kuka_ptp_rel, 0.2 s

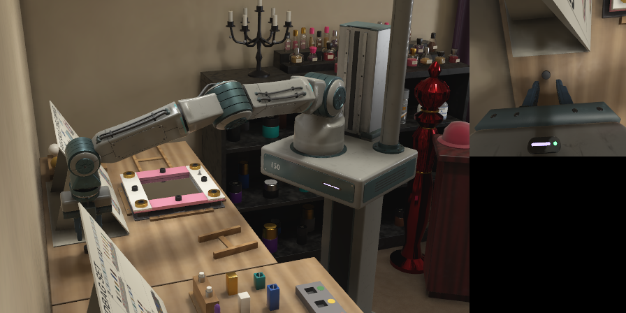R joints -6 79 -51 45 40 72 90, 730 -178 60, -9 -20 -98, -91 42 0, 34. Torso joints 559. Base. Camera 1373 959 760, -66 -65 -37, -70 71 0

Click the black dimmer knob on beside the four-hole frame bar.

PTP_REL {A1 1.05, A2 1.79, A3 0.64, A4 -0.70, A5 0.24, A6 -1.48, A7 -0.16}
